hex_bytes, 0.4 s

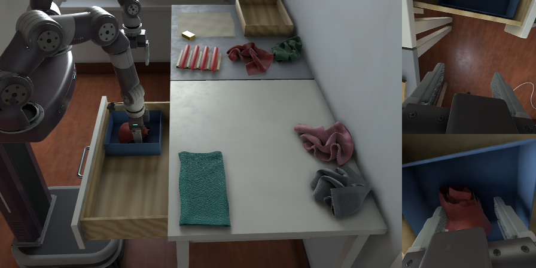R -218 963 1062, -1 98 21, 6 21 -98, 81. L -241 780 1274, -2 100 -1, -100 -2 -3, 80. Base. Camera 1015, 1 67 74, 100 -2 0

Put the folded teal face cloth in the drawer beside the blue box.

8018147B47C58067FF23980080080080080080026E800800800
